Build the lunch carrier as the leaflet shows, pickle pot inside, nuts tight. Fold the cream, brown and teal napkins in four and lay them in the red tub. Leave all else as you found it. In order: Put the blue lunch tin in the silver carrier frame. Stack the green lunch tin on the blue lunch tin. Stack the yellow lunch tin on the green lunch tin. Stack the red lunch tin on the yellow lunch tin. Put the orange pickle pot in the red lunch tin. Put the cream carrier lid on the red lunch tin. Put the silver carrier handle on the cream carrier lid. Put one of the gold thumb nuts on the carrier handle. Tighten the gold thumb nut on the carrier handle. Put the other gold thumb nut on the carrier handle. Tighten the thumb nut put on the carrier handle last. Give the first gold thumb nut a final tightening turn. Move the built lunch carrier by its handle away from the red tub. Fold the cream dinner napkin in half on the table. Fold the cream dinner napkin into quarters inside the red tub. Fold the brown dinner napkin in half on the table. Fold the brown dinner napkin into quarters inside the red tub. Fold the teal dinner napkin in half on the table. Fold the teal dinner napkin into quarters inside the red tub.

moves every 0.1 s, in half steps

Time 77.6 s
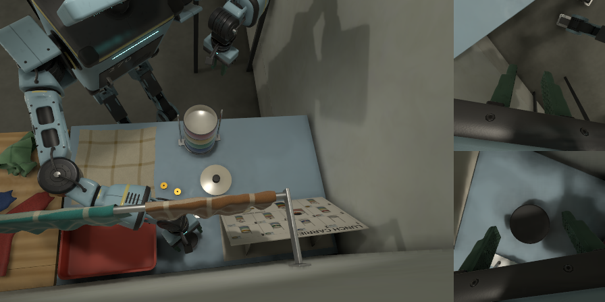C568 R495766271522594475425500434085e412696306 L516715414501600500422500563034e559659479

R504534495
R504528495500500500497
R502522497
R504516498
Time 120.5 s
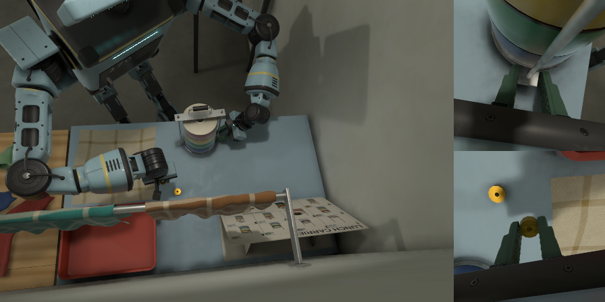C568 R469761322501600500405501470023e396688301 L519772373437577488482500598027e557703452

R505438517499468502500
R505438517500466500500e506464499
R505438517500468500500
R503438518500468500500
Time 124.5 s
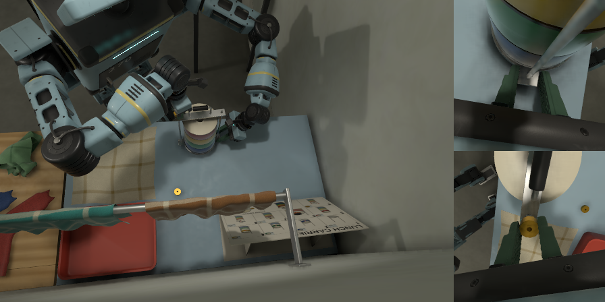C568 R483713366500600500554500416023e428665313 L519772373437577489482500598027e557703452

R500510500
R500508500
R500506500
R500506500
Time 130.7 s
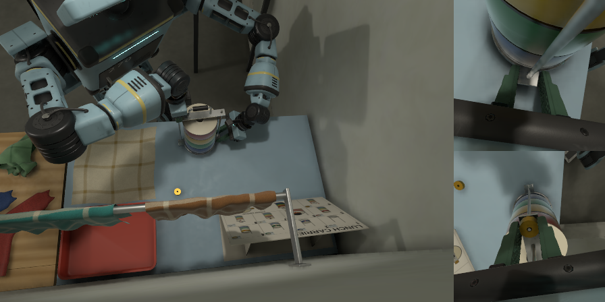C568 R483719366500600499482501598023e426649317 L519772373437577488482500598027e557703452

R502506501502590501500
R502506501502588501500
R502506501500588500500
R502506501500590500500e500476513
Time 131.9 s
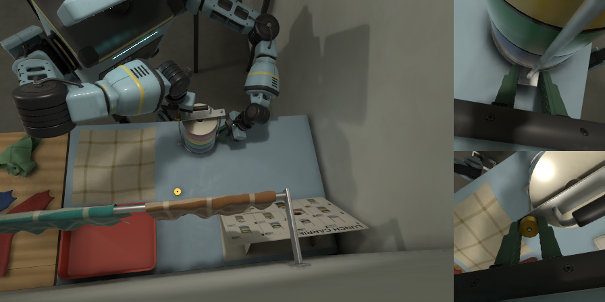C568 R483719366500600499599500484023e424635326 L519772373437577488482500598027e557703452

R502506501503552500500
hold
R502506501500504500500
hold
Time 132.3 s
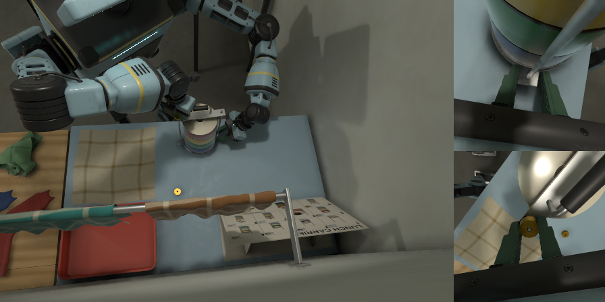C568 R483719366500600499589500454023e424633327 L519772373437577488482500598027e557703452

hold
R502506501500500500510
R502506501500500500509
hold
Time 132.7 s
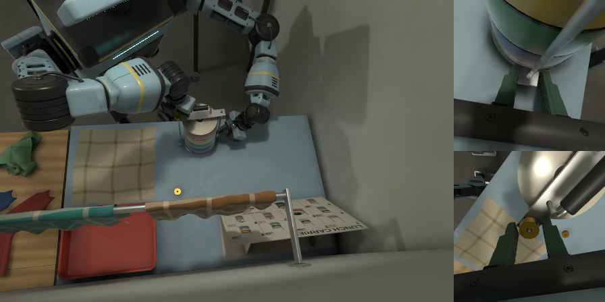C568 R483719366500600499589500454033e425633327 L519772373437577488482500598027e557703452

hold
R500500500500492500500
R500500500500454500500e499510492
R500500500500414500500
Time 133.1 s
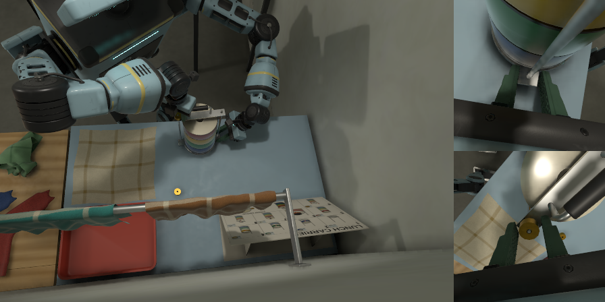C568 R483720366500600500594500467032e425634326 L519772373437577488482500598027e557703452

R500500500500398500500
R500500500500394500500
R500500500498394499500e501528480
R500500500498394499500
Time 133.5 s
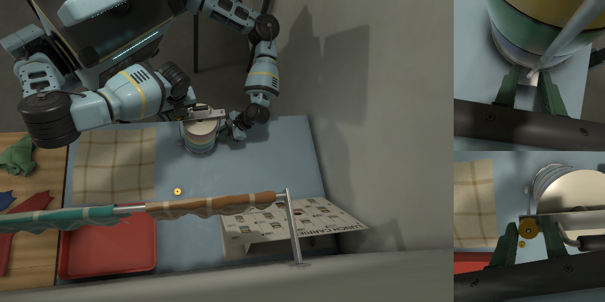C568 R483720366500600500590500544032e425641321 L519772373437577488482500598027e557703452

R500500500500392500500
R500500500500394500500e501526486
R500500500500394500500
R499500502500394500500
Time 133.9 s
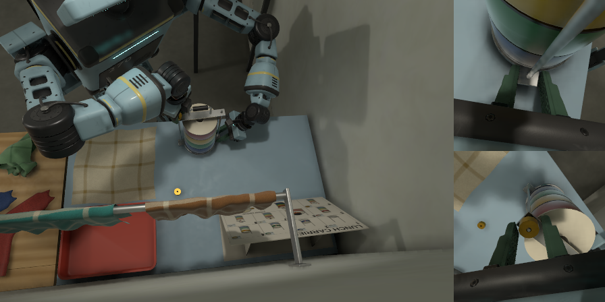C568 R483719366500600500540500591032e426647318 L519772373437577488482500598027e557703452

R500500500498394499500e502526488
R500500500498392499500e502522491
R500502500500392500500
R500500500500394500500e502518494
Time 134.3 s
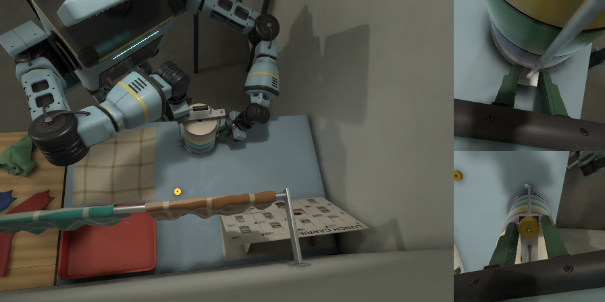C568 R483720366500600499452501588032e426653316 L519772373437577488482500598027e557703452

R500500500500394500500
R500500500500394500500
R500502500500394500500e499518492
R500500500500394500500
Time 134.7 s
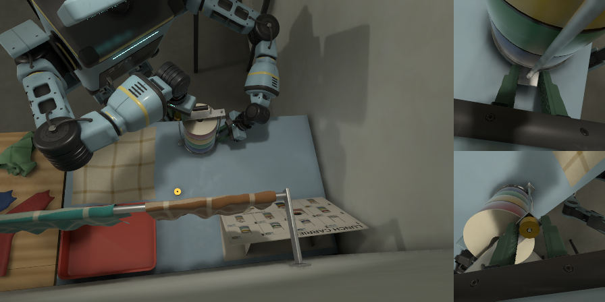C568 R483720366500600500404500527032e427657314 L519772373437577488482500598027e557703452

R500500500498394499500
R500500500498394499500
R500500500500392500500e501516496
R500500500500392500500
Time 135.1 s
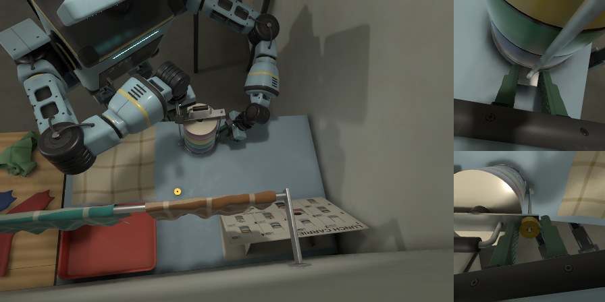C568 R483720367500600500414500449032e427661313 L519772373437577488482500598027e557703452

R500500500500394500500
R500500500500394500500e502512497
R500502500500394500500
R500500500498402499500
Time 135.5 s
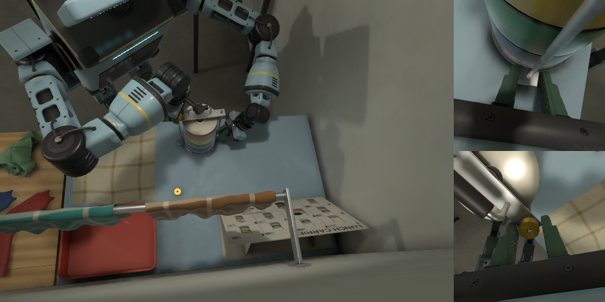C568 R483720366500600500477500403032e428665313 L519772373437577488482500598027e557703452

R500500500498438499500
R500500500500478500500
hold
hold
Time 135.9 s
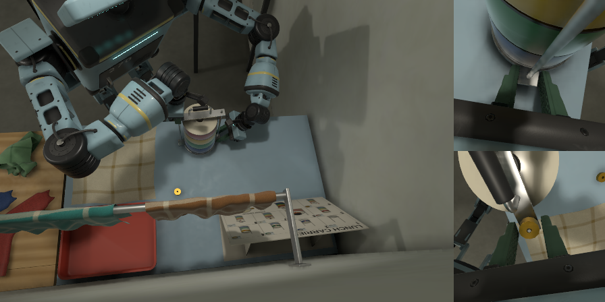C568 R483720366500600500505500400032e428667313 L519772373437577488482500598027e557703452

R500500500500500500480
hold
hold
hold
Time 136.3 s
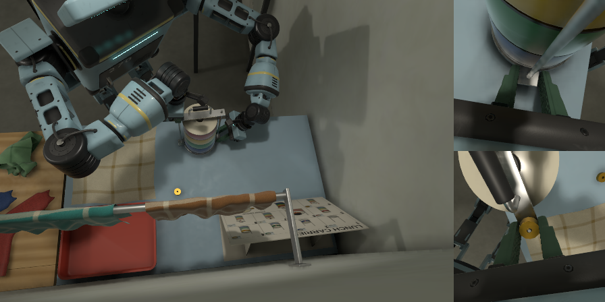C568 R483720366500600500505500400025e428667313 L519772373437577488482500598027e557703452

R500500500500508500500
R500500500500546500500
R500500500500584500500e499480504
R500500500500602500500
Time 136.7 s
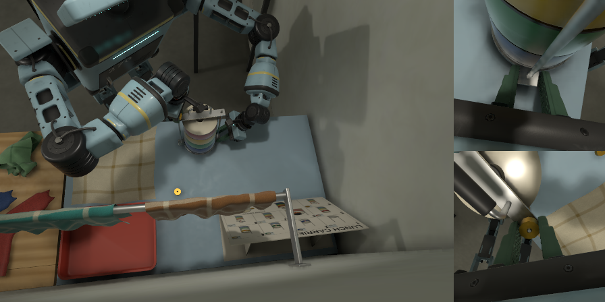C568 R483720366500600500472500404025e428665313 L519772373437577488482500598027e557703452

R500500500502606501500
R500500500502608501500
R500500500502606501500e496478505
R500500500500606500500 Le501498498
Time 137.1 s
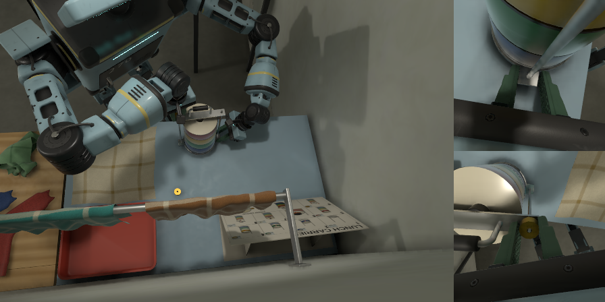C568 R483720366500600500407500462025e427661313 L519772373437577488482500598027e557703452

R502500501500606500500
R502500501500606500500
R502500501502608501500
R502500501502608501500
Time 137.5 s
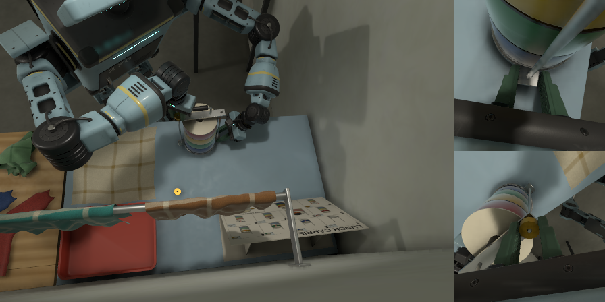C568 R483720366500600500409500541025e427657315 L519772373437577488482500598027e557703452

R502500501502606501500
R502500501500606500500
R502500501500608500500e498474509
R502500501500606500500
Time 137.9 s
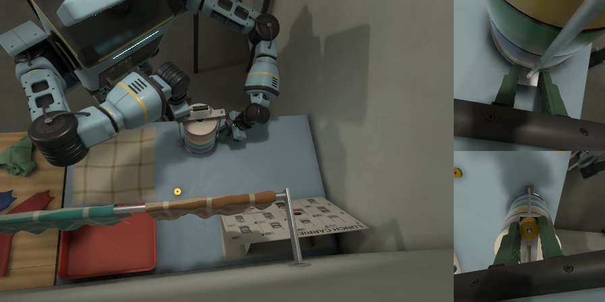C568 R483720366500600499467501594025e426652316 L519772373437577488482500598027e557703452

R502500501502606501500
R502500501502606501500e497474510
R502500501500606500500
R502500501500608500500
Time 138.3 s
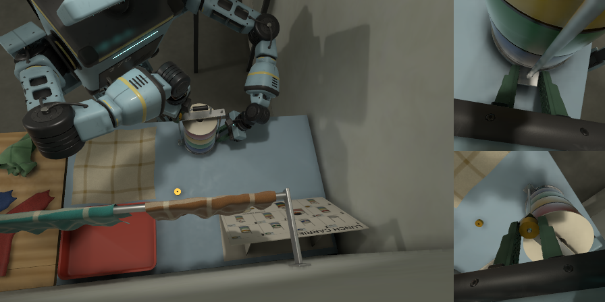C568 R483720366500600499544501590025e426647318 L519772373437577488482500598027e557703452

R502500501500608500500
R502500501500606500500e498470516
R502500501501606498500
R502500501503606500500
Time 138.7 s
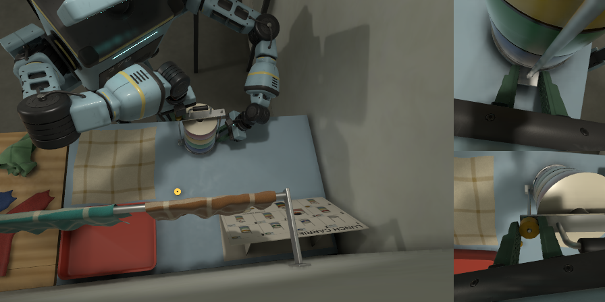C568 R483720366500600499595500530025e425641321 L519772373437577488482500598027e557703452

R502500501502606501500e498466522
R502500501500608500500
R502498501500600500500
R502498501500562500500
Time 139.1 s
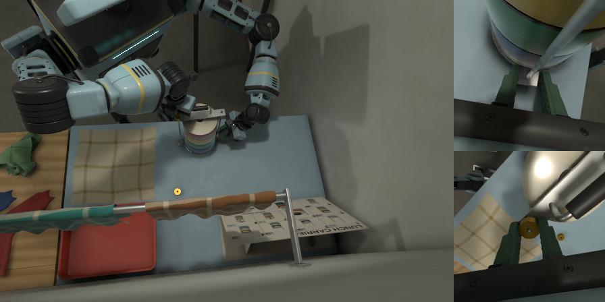C568 R483720366500600500591500458025e425634326 L519772373437577488482500598027e557703452

hold
hold
hold
R502498501500500500510
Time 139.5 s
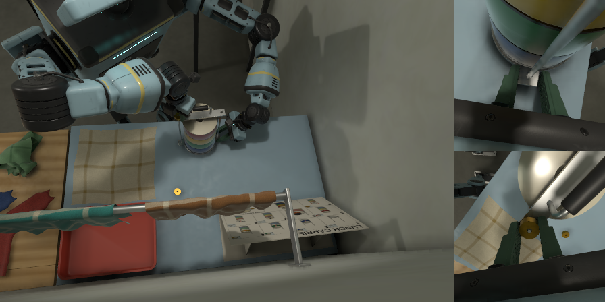C568 R483720366500600500589500454027e425633327 L519772373437577488482500598027e557703452

R502498501500500500507
hold
hold
R500502500500476500500
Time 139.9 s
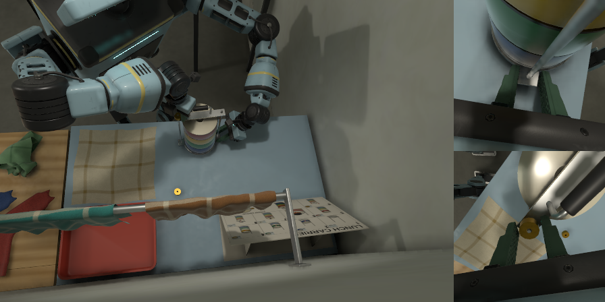C568 R483719366500600499590500456032e425633327 L519772373437577488482500598027e557703452

R500502500500432500500
R500500500500402500500
R500500500500394500500
R500500500498394499500e499526482
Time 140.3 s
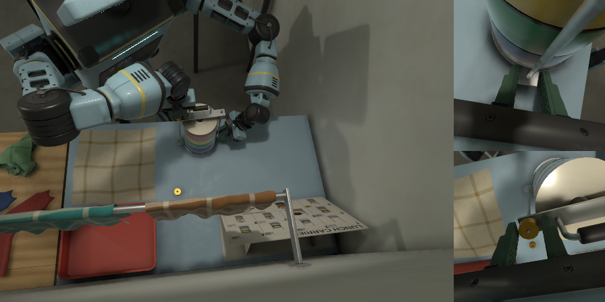C568 R483720367500600500597500525032e425639322 L519772373437577488482500598027e557703452

R500500500498394499500
R500500500500394500500
R500500500500394500500
R500500500498394499500e498522486
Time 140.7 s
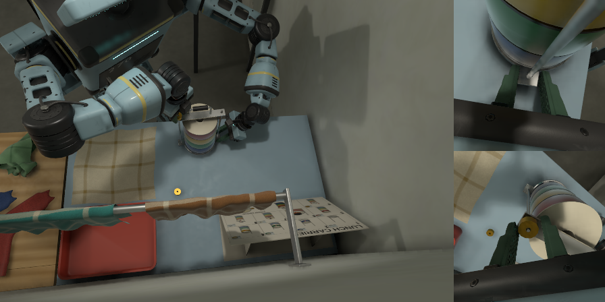C568 R483720367500600500549500587032e426646319 L519772373437577488482500598027e557703452

R500500500500394500500
R500500500500394500500
R500502500500394500500e499520489
R500500500498394499500
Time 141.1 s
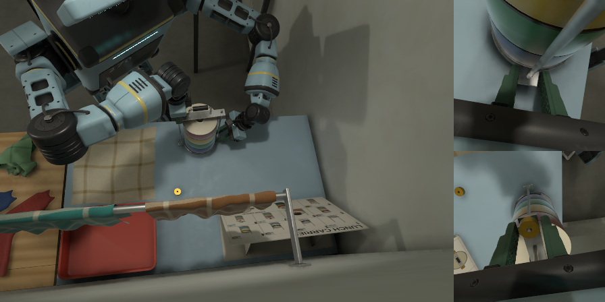C568 R483720366500600500471500596032e426651317 L519772373437577488482500598027e557703452

R500498500498394499500
R498500499500394500500
R500500500500392500500e502520494
R500502500500392500500
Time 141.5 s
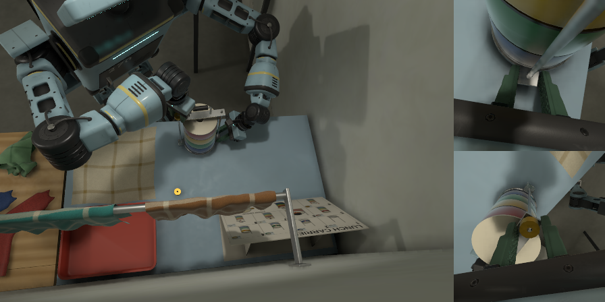C568 R483719366500600500411500545032e426656315 L519772373437577488482500598027e557703452

R500500500498394499500
R500500500498394499500e502520494
R500500500500394500500
R500500500500394500500e501516496
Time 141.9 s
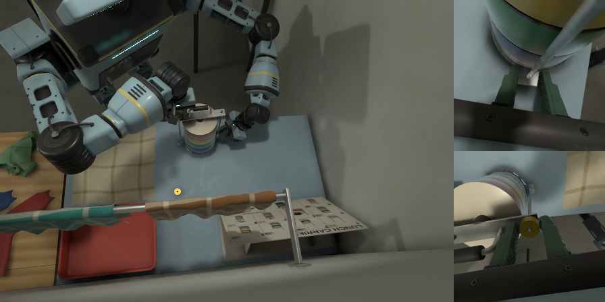C568 R483720367500600500405500468032e427661314 L519772373437577488482500598027e557702452

R500502500500392500500
R500500500498392499500
R500500500498394499500e504510498
R500500500500394500500
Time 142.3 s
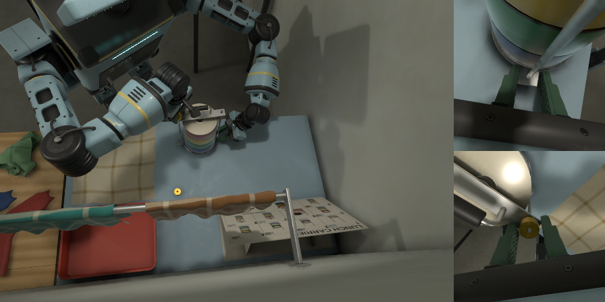C568 R483720366500600500458500409032e427664313 L519772373437577488482500598027e557703452

R500500500500394500500
R500500500498418499500
R500500500500460500500
R502500501500490500500
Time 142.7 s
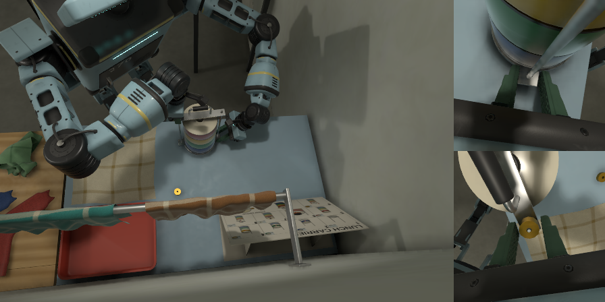C568 R483719366500600500505500400032e428667312 L519772373437577488482500598027e557703452

R500500500
hold
hold
R500500500500500500480
hold
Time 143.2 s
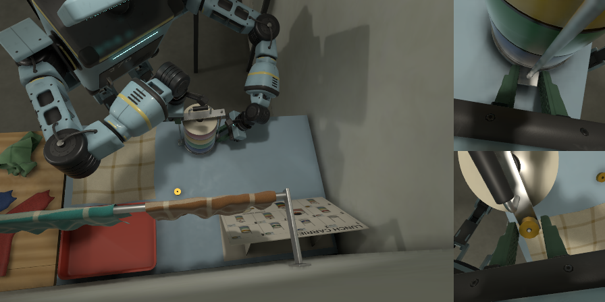C568 R483720366500600500505500400026e428667312 L519772373437577488482500598027e557703452

hold
hold
R500500500500524500500e499490502
R500500500500568500500
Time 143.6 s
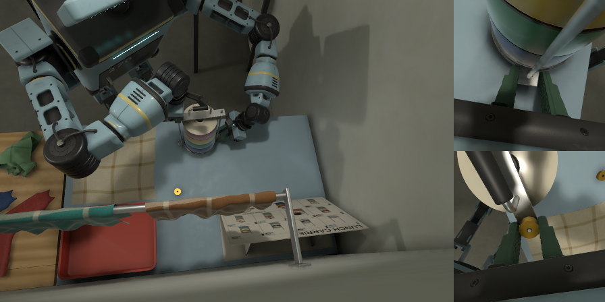C568 R483720366501600500498500400025e428666313 L519772373437577488482500598027e557703452

R500500500502596501500
R500500500502604501500e499482502
R500500500502606501500
R500500500502606501500
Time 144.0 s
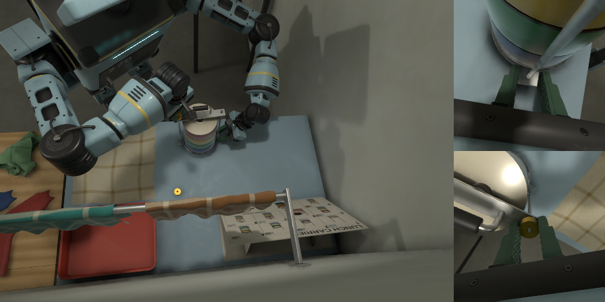C568 R483720366500600500430500429025e427663313 L519772373437577488482500598027e557703452

R500500500502608501500
R502500501500608500500e498476506
R502500501500606500500
R502500501500606500500
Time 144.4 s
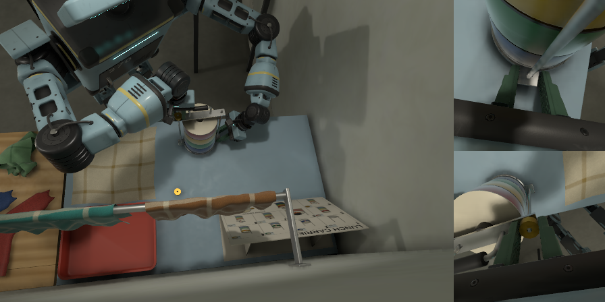C568 R483720366500600500400500502025e427659314 L519772373437577488482500598027e557703452

R502500501502606501500
R502500501502606501500e498478506
R502500501500608500500
R502500501500608500500
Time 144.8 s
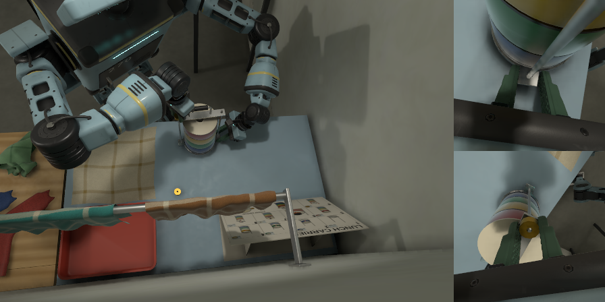C568 R483720366500600500432500574025e426654315 L519772373437577488482500598027e557703452

R502500501500606500500
R502500501500606500500e498472512
R502500501502606501500
R502500501502606501500
